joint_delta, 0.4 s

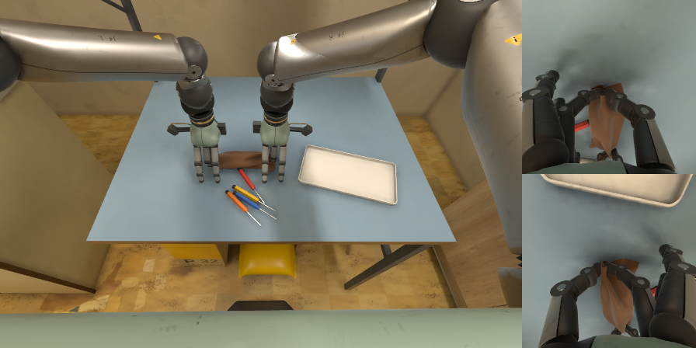R joints 107 5 -127 81 -57 22 -10, 578 -42 23, -1 0 -100, -100 6 0, 0, tips 0 -17 144, 23 78 145, 0 -1 145, -23 87 141. L joints 103 23 -119 88 -67 13 -27, 575 139 24, 0 -1 -100, 100 -4 0, 0, tips 0 1 143, 23 -78 145, 0 -16 144, -23 -77 145. Torso joints 681. Base. Camera 128 0 576, 57 -1 -82, -1 -100 0

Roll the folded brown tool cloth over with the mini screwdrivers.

R500500500500500500500515t500494501i500519489m500521502r500511492 L500500500500500500500516t500521502i500477486m500495502r500479488 B500500500
